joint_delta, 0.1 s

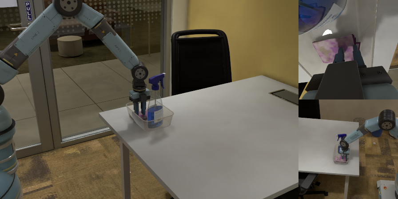R joints -5 45 -16 99 19 38 69, 834 -77 774, 0 0 -100, -100 0 0, 28. Camera 159 -1396 1498, 44 80 -40, 87 -49 0

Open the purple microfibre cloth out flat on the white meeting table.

R503510504500504489496500
